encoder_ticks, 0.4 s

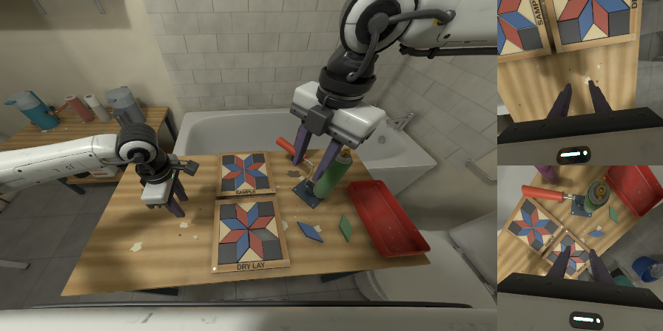R joints 121 37 -106 113 -66 84 -57, 386 -135 271, 0 0 -100, -78 -62 0, 46. L joints 73 52 -85 120 -103 88 -19, 379 205 93, 0 0 -100, -100 -6 0, 42. Torso joints 378. Base. Head 0 50. Camera 147 0 563, 64 0 -77, 0 -100 0
3424,2470,847,3338,1296,3009,1401,46,2882,2644,1083,3417,877,3051,1835,42,378,0,0,2048,2047,2617

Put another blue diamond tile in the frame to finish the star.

3382,2517,748,3443,1188,2902,1633,46,2883,2650,1083,3414,877,3053,1828,42,378,0,0,2048,2048,2615
